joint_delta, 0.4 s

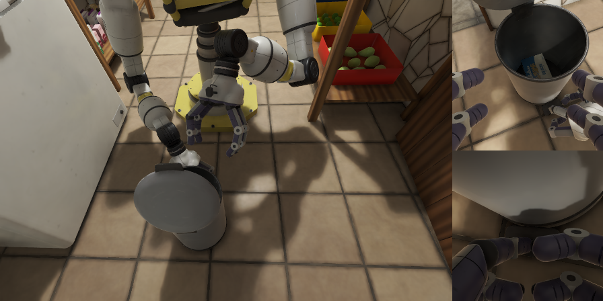R joints 3 12 -15 106 13 -60 117, 664 -241 41, 53 22 -82, -9 -95 -31, 0, tips 0 -4 237, 29 18 173, -29 18 173, -29 -18 173. L joints 49 3 -55 114 17 -95 117, 697 -139 441, 54 -37 -76, -62 -78 -6, 127, tips 29 76 234, 29 -76 235, -29 -76 235, -29 76 235. Torso joints 199. Camera 1180 -185 1072, -57 11 -82, 25 97 -5

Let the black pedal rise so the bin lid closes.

R491499503544493467510500t499499500i500500500m500500500r500500500 L487579475524534544409499t500500500i500500500m500500500r500500500
